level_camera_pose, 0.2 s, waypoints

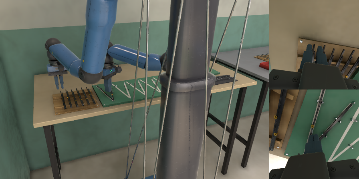R -141 514 1092, 0 100 0, 53 0 85, 0. L -401 507 1110, 0 100 0, 93 0 37, 13. Base. Camera 547, 0 43 90, 100 0 0
R465629523500600500553500585000 L400627527500600500593500537013 B500500500

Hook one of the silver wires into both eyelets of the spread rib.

R465632523 L400631528500600500593500536013 B499500500
